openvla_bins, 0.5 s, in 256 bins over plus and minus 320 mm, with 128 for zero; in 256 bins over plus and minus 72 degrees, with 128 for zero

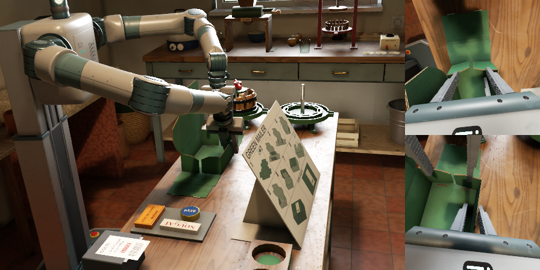R 110 54 1701, 20 63 75, 95 5 -29, 30. L 66 -28 1759, 4 96 26, 95 4 -30, 79. Base. Camera 747, -7 -92 -39

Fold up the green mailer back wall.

121 111 98 126 137 136 59 128 128 128 128 128 128 158 128 128 128
